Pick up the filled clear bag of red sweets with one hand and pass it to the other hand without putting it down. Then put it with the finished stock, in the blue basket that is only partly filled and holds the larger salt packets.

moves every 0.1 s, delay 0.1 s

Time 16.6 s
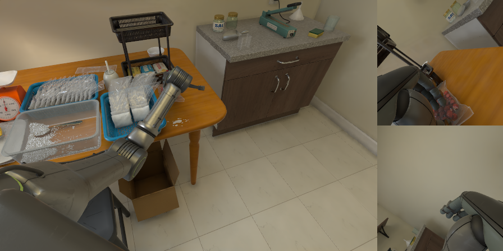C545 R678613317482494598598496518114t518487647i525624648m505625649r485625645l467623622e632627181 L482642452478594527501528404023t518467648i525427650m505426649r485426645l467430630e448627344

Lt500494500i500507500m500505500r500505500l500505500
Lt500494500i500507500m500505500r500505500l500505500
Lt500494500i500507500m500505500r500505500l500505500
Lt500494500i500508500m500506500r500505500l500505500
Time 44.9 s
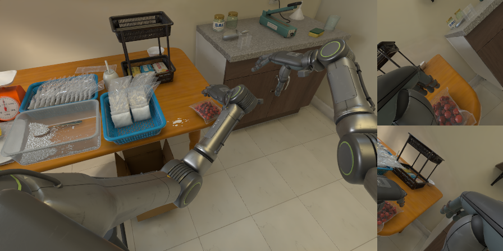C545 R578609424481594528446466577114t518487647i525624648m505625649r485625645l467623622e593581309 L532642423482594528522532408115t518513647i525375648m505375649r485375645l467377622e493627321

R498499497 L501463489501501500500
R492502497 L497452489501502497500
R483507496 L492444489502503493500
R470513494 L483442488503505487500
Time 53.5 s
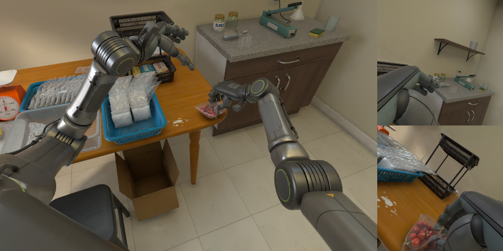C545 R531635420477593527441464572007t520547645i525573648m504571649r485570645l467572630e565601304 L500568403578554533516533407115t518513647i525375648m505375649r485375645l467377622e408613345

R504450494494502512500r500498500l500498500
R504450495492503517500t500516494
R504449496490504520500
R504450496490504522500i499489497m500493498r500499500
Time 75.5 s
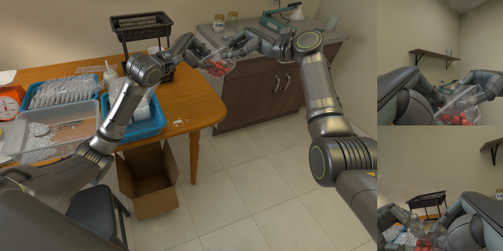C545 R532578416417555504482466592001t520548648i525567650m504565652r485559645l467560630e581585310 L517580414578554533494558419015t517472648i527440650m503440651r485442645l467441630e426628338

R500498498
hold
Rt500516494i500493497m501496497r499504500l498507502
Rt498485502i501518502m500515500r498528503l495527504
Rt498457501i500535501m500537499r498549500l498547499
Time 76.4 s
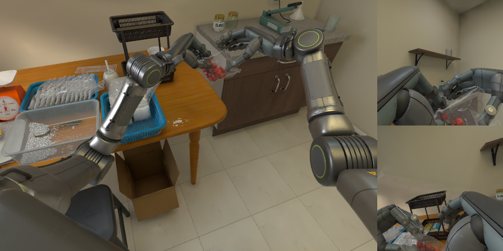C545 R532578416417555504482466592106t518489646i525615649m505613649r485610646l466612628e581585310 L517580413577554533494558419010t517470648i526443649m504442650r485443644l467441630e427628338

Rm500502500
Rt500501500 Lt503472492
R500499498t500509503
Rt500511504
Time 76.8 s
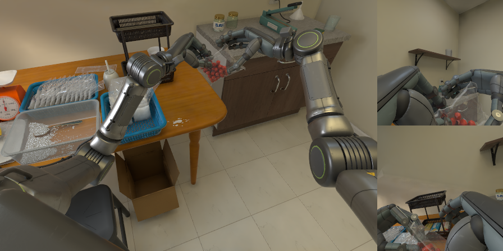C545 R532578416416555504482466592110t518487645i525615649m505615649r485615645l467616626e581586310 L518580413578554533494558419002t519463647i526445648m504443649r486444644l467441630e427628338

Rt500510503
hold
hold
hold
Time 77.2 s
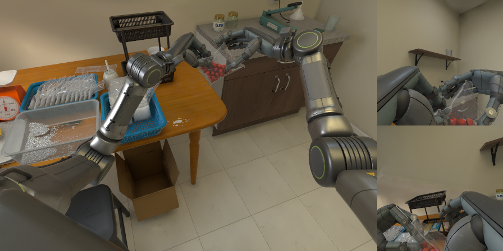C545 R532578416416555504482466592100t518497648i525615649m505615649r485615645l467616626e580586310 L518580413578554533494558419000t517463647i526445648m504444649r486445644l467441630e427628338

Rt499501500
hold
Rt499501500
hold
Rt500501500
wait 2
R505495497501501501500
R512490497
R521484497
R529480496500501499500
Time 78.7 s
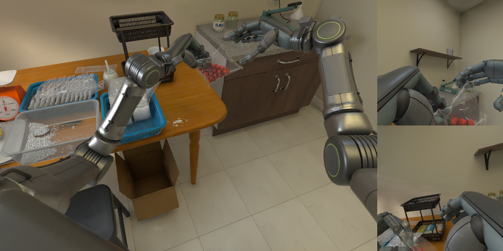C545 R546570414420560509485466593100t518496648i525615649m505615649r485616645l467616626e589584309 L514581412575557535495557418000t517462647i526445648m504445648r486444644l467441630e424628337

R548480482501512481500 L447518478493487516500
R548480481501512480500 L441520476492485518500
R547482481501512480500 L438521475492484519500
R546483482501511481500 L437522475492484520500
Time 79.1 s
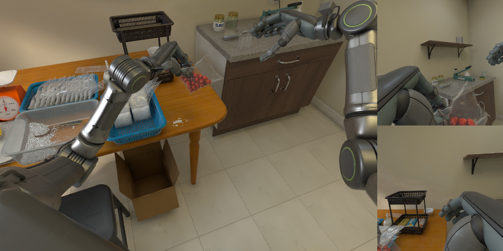C545 R561565410435574519491468594100t518496648i525615649m505615649r485616645l467616626e597584306 L497588406558571540498550413000t517462647i526446648m504445648r486444644l467441630e411626335

R541486484501510483500 L436523475492484521500
R533488487501508486500 L436523475491484521500
R522491491 L436524475491483521500
R512494495500503495500 L436523475491483521500
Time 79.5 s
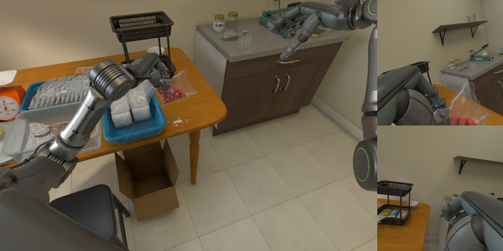C545 R573562406450583525495468595100t518496648i525615649m505615649r485616645l467616626e602583305 L476596399535584541503543410000t517462647i526446648m504445648r486444644l467441630e399622332

L437524476491483521500m501505497
R502498498 L439523477492484520500
L446520479492486518500
L456516483494489515500
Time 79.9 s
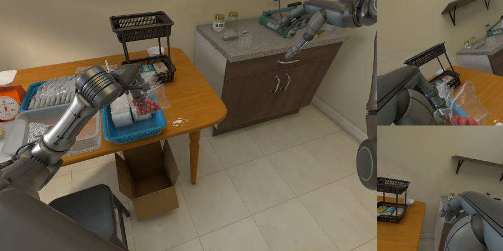C545 R574561406452584526495468595100t518496648i525615649m505615649r485616645l467616626e602582305 L456604392511592538511537408000t516462647i526446648m504445648r486444644l467441630e391619328

L470510488495492511500
L483505493
hold
hold
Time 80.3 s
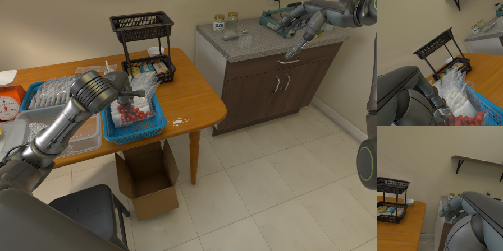C545 R575561406452584526495468595100t518496648i525615649m505615649r485616645l467616626e602582305 L449607390500594534514534407000t516462647i526446648m504445648r486444644l467441630e388619327

L499499498
hold
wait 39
L498507501
L495516504
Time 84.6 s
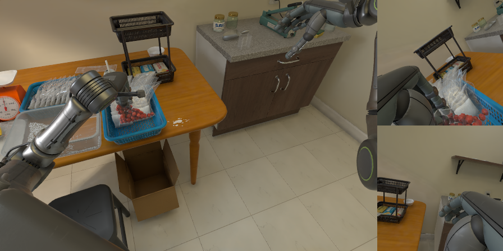C545 R574561406452584526495468595100t518496648i525615649m505615649r485616645l467616626e602582305 L448607389499594534514534407000t516462647i526446648m504445648r486444644l467441630e388619327

L491527507
L489533508
L489535508501500500500
L491533506
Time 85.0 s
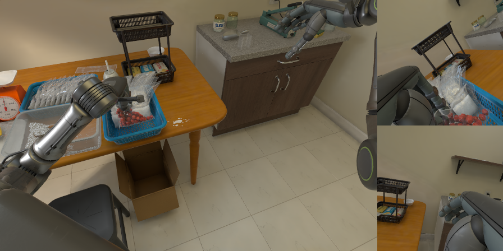C545 R574561406452584526495468595100t518496648i525615649m505615649r485616645l467616626e602582305 L445615392499594533514533407000t516462647i526446648m504445648r486444644l467441630e385623319

L494529504
L496524502
L498521501
L499519500
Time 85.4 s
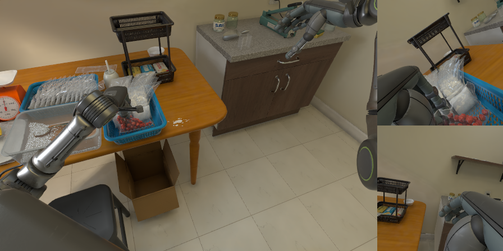C545 R574561406452584526495468595100t518496648i525615649m505615649r485616645l467616626e602582305 L444625394499594534514534407000t516462647i526446648m504445648r486444644l467441630e385628311

L500519499
L500517498
L500513498
hold
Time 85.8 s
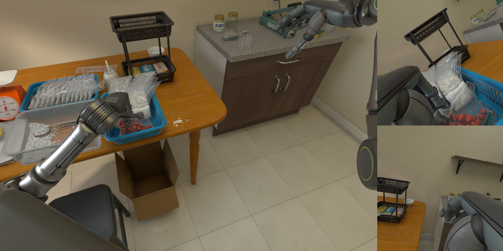C545 R574561406452584526495468595100t518496648i525615649m505615649r485616645l467616626e602582305 L443631394499594534514534407000t516462647i526446648m504446648r486444644l467441630e386633307

hold
hold
hold
hold
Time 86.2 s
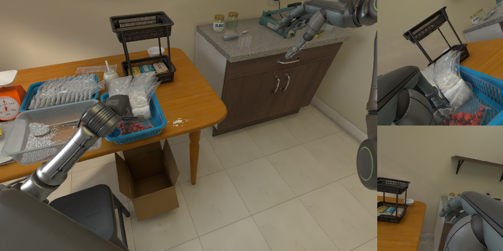C545 R574561406452584526495468595100t518496648i525615649m505615649r485616645l467616626e602582306 L443632394499594534514534407000t516462647i526446648m504446647r486444644l467441630e387633306

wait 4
L500499500t504481493i498510495m501503498l500499501
L500498501t503493498i499495501m500490502r499488502l497488503
L500497501t502515502i501471504m500466504r498468503l497471503
L500496501t501529502i502458502m500456501r499457501l499464501
L500496501t500532501i499460499m501463499r501468499l503468498
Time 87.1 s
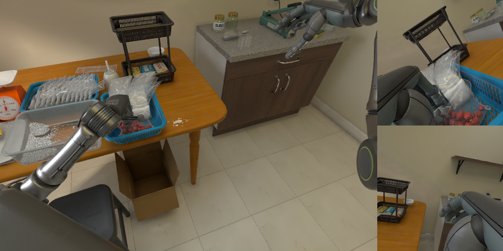C545 R574561406452584526495468595100t518496648i525615649m505615649r485616645l467616626e602582305 L443632394499594534514534407023t518467647i526429651m504424651r484424647l464421633e386633307

L499495501t500519500i498477498m500481498l503484497
L499495501t500506500m500494500r501493499l502492498
L499496502
L500496502m500501500r500498500
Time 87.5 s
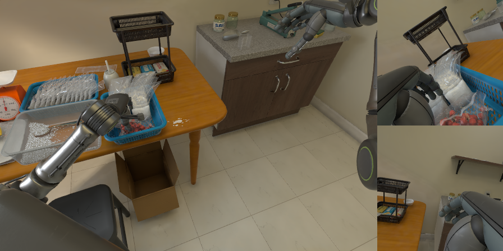C545 R574561406452584526495468595100t518496648i525615649m505615649r485616645l467616626e602582305 L443631395499594534514534407077t518492648i525398649m505397649r485398645l467396631e386631307

L500496502
L500496501
L499496501
L499496501
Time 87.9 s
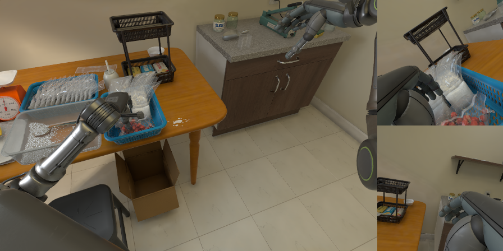C545 R574561406452584526495468595100t518496648i525615649m505615649r485616645l467616626e602582305 L443630396499594534514534407076t518492648i525398649m505398649r485397645l467395630e385631308

L499496501
L500496501
L500496501
L499496501
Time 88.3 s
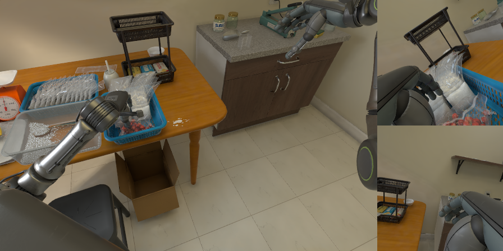C545 R574561406452584526495468595100t518496648i525615649m505615649r485616645l467616626e602582305 L442629396499594534514534407076t518492648i525398649m505398649r485397645l467395630e385630309

L499494501
L499488500
L500479500
L501469499
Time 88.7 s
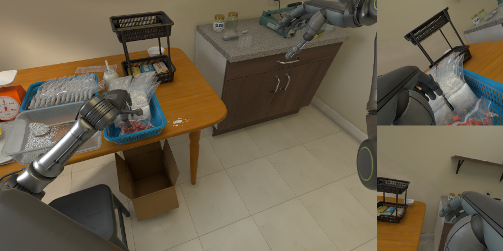C545 R574561406452584526495468595100t518496648i525615649m505615649r485616645l467616626e602582305 L442628397499594534514534407076t518492648i525398649m505398649r485397645l467395630e383627311

L501461499
L501454499
L500447499
L500441499
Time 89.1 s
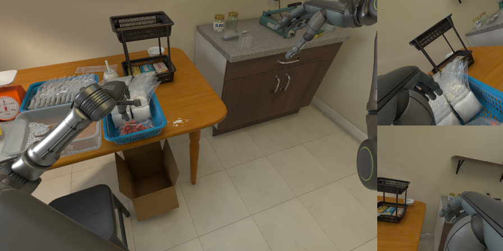C545 R574561406452584526495468595100t518496648i525615649m505615649r485616645l467616626e602582305 L442618397499594535514534407076t518491648i525398649m505398649r485397645l467395630e381621318

L500438498
L500444498
L500454498
L500470498
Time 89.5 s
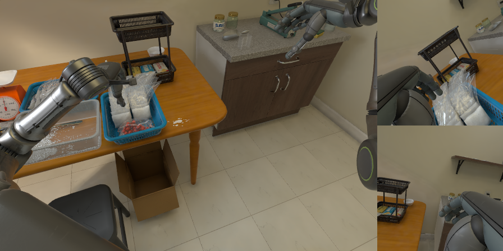C545 R574561406452584526495468595100t518496648i525615649m505615649r485616645l467616626e602582305 L442599397499594535514534407076t518491648i525398649m505398649r485397645l467395630e376601332

hold
hold
hold
hold
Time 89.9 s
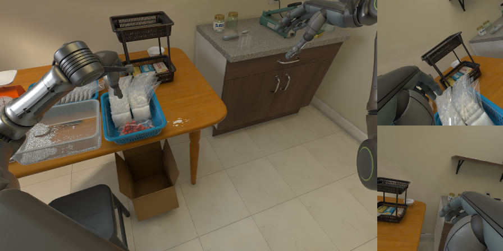C545 R574561406452584526495468595100t518496648i525615649m505615649r485616645l467616626e602582305 L442594397499594534514534407076t518491648i525398649m505398649r485397645l467395630e375597334

hold
hold
hold
hold
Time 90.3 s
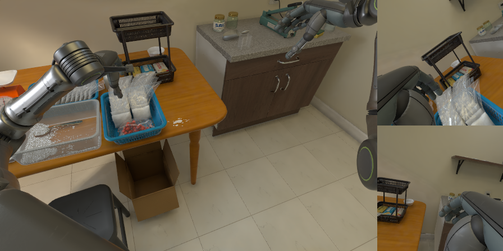C545 R574561406452584526495468595100t518496648i525615649m505615649r485616645l467616626e602582305 L442594397499594534514534407076t518491648i525398649m505398649r485397645l467395630e375597334

hold
hold
hold
hold
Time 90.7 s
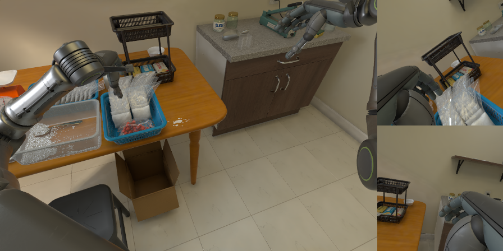C545 R574561406452584526495468595100t518496648i525615649m505615649r485616645l467616626e602582305 L442594397499594534514534407076t518491648i525398649m505398649r485397645l467395630e375597334

done
